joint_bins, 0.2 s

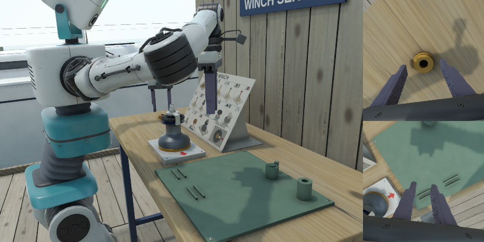R joints 123 73 -100 114 -72 106 -91, 370 -350 216, 0 0 -100, -72 -69 -1, 30. L joints 89 47 -95 66 -88 85 -109, 565 379 40, 0 0 -100, 79 -61 0, 71. Torso joints 365. Base. Camera -129 -1034 429, 48 83 -28, 86 -51 -5

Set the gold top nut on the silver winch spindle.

128 128 128 128 128 128 128 60 120 127 127 125 126 119 127 141 128 128 128 128
